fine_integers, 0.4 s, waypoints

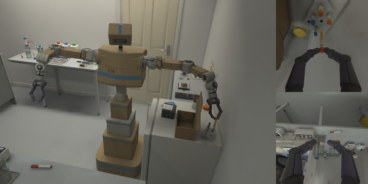R 533 -485 233, 50 0 -87, 0 100 -1, 29, tips 0 -23 146, 0 23 146. L 341 808 172, 54 26 -80, -43 90 0, 9, tips 0 12 145, 0 -13 146. Base. Camera 1540 442 991, -86 -16 -49, -20 98 4
53344,-48543,23342,-86,26205,-84,2890,0,-2293,14580,0,2256,14620,34088,80764,17191,-5473,24459,1815,863,0,1248,14499,0,-1275,14576,0,0,0

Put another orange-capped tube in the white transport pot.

53340,-48554,23345,-84,26204,-85,2891,0,-2258,14570,0,2347,14619,25242,79417,19247,-10201,23204,3402,0,0,-77,13880,0,702,13703,3,7,-1
